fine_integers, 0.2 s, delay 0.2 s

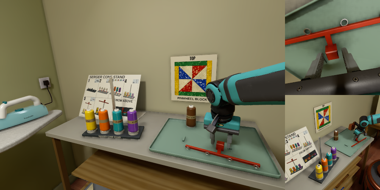R 486 35 34, 23 -13 -96, 48 87 0, 44. Camera -54 282 379, 96 8 -25, 7 -100 -6
48649,3499,3369,7218,27899,-967,4404

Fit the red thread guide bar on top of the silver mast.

48662,3512,3052,7216,27896,-964,1204
